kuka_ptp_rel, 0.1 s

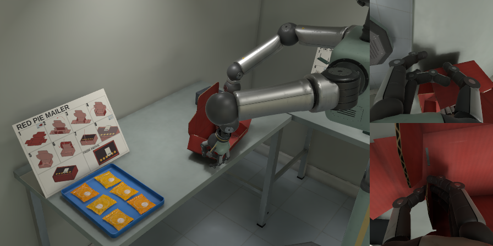R joints 84 13 -122 71 -54 0 62, 591 -102 19, 9 -1 -100, 0 100 -1, 0, tips 0 -12 143, 23 0 143, 0 3 145, -23 4 147. L joints 83 45 -117 112 -44 -30 -35, 501 182 54, 33 -13 -93, 94 -1 34, 0, tips 0 34 145, 23 -17 147, 0 22 103, -23 -30 146. Torso joints 814. Base. Camera -124 1383 1051, 46 -72 -52, -84 -55 2

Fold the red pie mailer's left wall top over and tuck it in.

L: PTP_REL {A1 0.52, A2 -1.52, A3 -1.46, A4 1.39, A5 -0.25, A6 -4.01, A7 2.69}
L: GRIP(0.4)
